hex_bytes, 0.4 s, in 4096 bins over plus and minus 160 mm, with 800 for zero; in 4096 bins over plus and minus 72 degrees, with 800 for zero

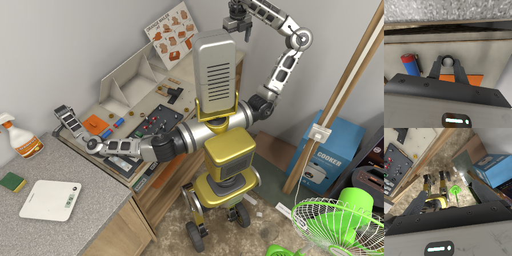R 156 650 987, 0 100 0, 90 0 43, 110. L -654 1054 788, 0 100 0, -65 0 76, 28. Base. Camera 1088, -4 78 62, 100 6 0

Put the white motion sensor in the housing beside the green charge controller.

8008008008008008000006346325EE7FB802960D55800800800
